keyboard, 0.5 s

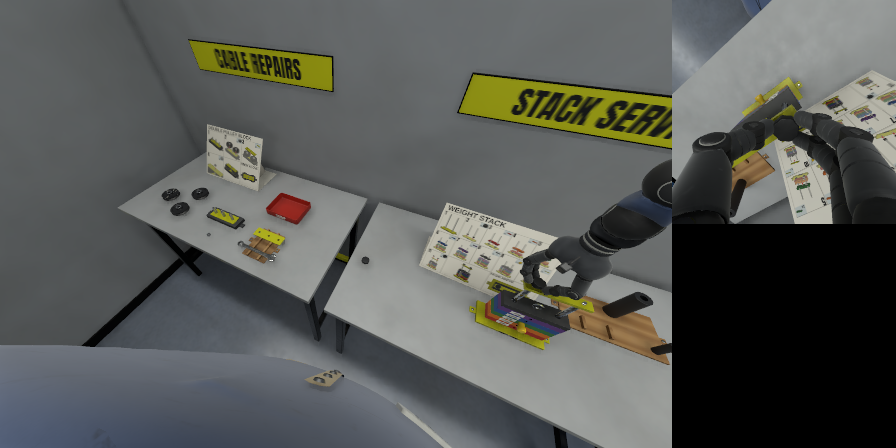R 581 594 296, 0 100 0, -41 0 91, 22, tips 0 -23 176, 15 22 177, -15 22 178. Base. Camera 882, 0 75 66, 100 1 0

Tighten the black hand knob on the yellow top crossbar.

> a2 e50 x15
